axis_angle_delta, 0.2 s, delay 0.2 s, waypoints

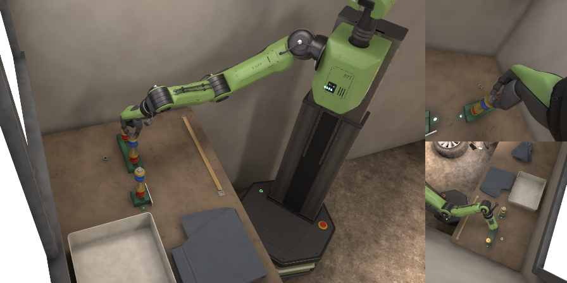R 541 -545 981, 0 2 -100, 15 -99 -2, 1, tips 8 35 125, 23 58 126, 7 46 69, -10 42 62. Base. Camera 1356 154 2109, -62 -29 -73, -53 84 11

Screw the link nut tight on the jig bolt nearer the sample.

position: 0.0 0.1 -0.1; rotation: -0.44 0.74 -0.51 0.3; gripper: 0.0; thumb: 1.1 1.1 -0.4; index: -0.5 -1.0 -0.4; middle: 0.0 0.0 0.0; ring: 0.0 0.0 -0.1
base: 0.0 0.0 0.0
